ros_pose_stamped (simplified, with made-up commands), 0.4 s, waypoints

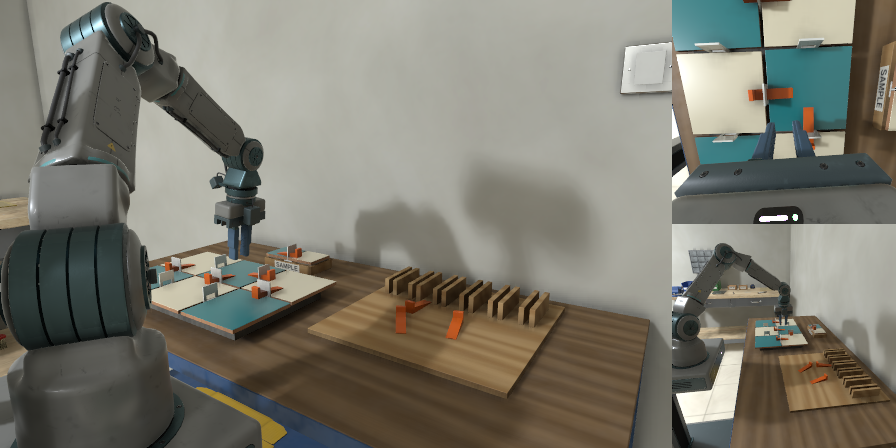R 534 316 927, 0 14 -99, 100 5 1, 24. Base. Camera -132 -457 1202, 78 59 -21, 60 -80 -2
pose: {position: {x: 0.5341, y: 0.3156, z: 0.9272}, orientation: {x: -0.689, y: -0.722, z: -0.051, w: 0.049}}
gripper: {position: 0.0241}
base: {forward: 0.0000, left: 0.0000, turn_left: 0.000}

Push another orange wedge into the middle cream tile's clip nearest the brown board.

pose: {position: {x: 0.5738, y: 0.1678, z: 0.9158}, orientation: {x: -0.674, y: -0.737, z: -0.034, w: 0.031}}
